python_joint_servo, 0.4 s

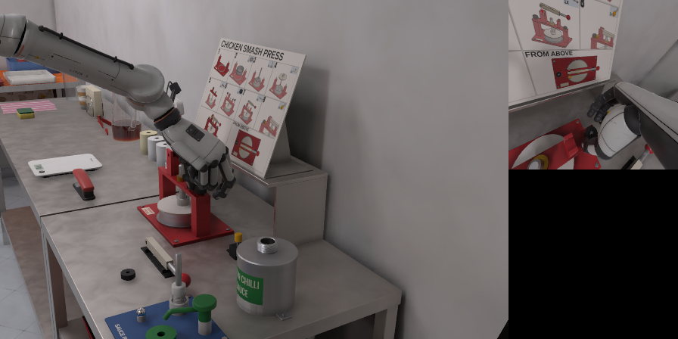R joints -6 13 102 -40 44 68, 708 31 141, 16 26 -95, 65 -75 -10, 48, tips 18 29 177, 33 98 178, 9 98 178, -14 57 94, -31 55 84. Torso joints 409. Base. Camera 186 -1100 615, 47 82 -33, 87 -49 2
arm.servo_j([-0.098, 0.229, 1.778, -0.694, 0.761, 1.195])
arm.gripper.move(0.048)
arm.move_thumb(0.018, 0.029, 0.177)
arm.move_index(0.033, 0.098, 0.178)
arm.move_middle(0.009, 0.098, 0.178)
arm.move_ring(-0.014, 0.057, 0.094)
arm.move_little(-0.031, 0.055, 0.084)
torso.move(0.409)
base.move(0.000, 0.000, 0.000)

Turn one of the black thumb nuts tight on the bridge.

arm.servo_j([-0.051, 0.285, 1.701, -0.650, 0.757, 1.120])
arm.gripper.move(0.041)
arm.move_thumb(0.025, 0.036, 0.177)
arm.move_little(-0.030, 0.055, 0.084)
